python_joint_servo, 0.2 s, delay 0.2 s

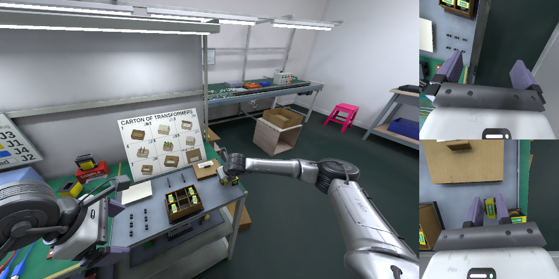R joints 65 73 -74 107 -125 66 57, 540 -453 61, 49 -14 -86, -28 -96 0, 27. L joints 90 24 -72 100 -79 85 -26, 485 -9 253, -4 -41 -91, -97 24 -6, 94. Torso joints 381. Base. Camera 225 -61 610, 61 -57 -55, -69 -73 0
right.servo_j([1.136, 1.272, -1.298, 1.874, -2.178, 1.145, 0.991])
right.gripper.move(0.027)
left.servo_j([1.570, 0.410, -1.250, 1.754, -1.380, 1.480, -0.459])
left.gripper.move(0.094)
torso.move(0.381)
base.move(0.000, 0.000, 0.000)

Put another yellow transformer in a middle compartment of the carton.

right.servo_j([1.137, 1.272, -1.297, 1.874, -2.176, 1.147, 0.990])
right.gripper.move(0.012)
